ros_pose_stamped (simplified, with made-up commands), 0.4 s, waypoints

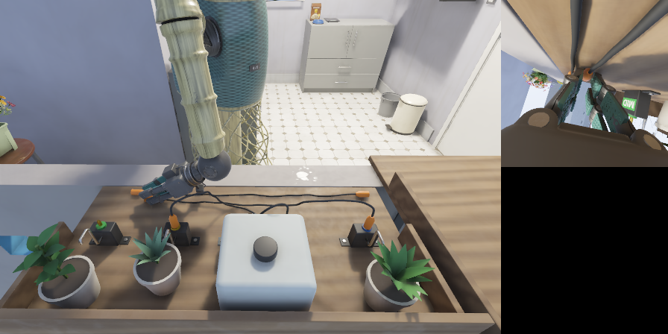R 466 -626 32, -58 -64 -50, 74 -67 -1, 16. Camera 1052 -733 559, -59 49 -64, 64 77 0
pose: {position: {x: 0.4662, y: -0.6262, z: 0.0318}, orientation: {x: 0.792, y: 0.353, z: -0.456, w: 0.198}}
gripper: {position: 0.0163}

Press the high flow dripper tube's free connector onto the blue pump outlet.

pose: {position: {x: 0.4679, y: -0.6271, z: 0.0462}, orientation: {x: 0.793, y: 0.353, z: -0.455, w: 0.198}}
gripper: {position: 0.0000}
